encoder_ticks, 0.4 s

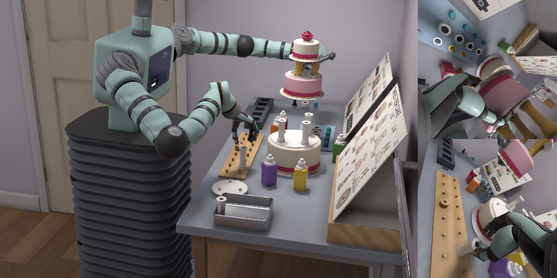R joints 57 42 -55 126 70 -91 68, 410 -25 110, 0 -1 -100, 72 70 0, 36, tips 12 15 104, 18 64 105, 3 64 105. L joints 61 63 -47 52 -70 114 -133, 556 300 240, -6 -96 28, 1 28 96, 68, tips 13 -1 106, 17 -82 105, 4 -82 106. Torso joints 243. Base. Camera 838 -1638 813, -30 87 -39, 95 32 0
2696,2526,1418,3478,2843,1018,2822,36,12,15,104,18,64,105,3,64,105,2740,2768,1513,2637,1251,3350,532,68,13,-1,106,17,-82,105,4,-82,106,243,0,0,2048

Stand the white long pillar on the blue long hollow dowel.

2660,2519,1404,3464,2792,1049,2797,36,12,16,104,18,63,105,3,62,105,2736,2767,1518,2639,1259,3350,532,53,12,-24,106,16,-54,105,4,-68,106,243,0,0,2048
